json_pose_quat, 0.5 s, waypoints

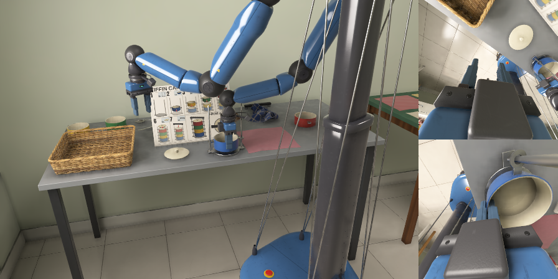R 346 167 53, 0 0 -100, 91 -41 0, 6. L 480 505 267, 0 0 -100, 0 -100 0, 45. Base. Camera -737 1011 715, 75 -51 -42, -58 -82 -4
{"right": {"position": [0.346, 0.167, 0.053], "rotation": [0.002, 0.841, 0.541, 0.001], "gripper": 0.006}, "left": {"position": [0.480, 0.505, 0.267], "rotation": [0.000, -1.000, 0.000, 0.000], "gripper": 0.045}, "base": [0.000, 0.000, 0.000]}

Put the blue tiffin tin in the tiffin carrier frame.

{"right": {"position": [0.346, 0.167, 0.042], "rotation": [0.003, 0.841, 0.541, 0.002], "gripper": 0.000}, "left": {"position": [0.480, 0.504, 0.267]}}
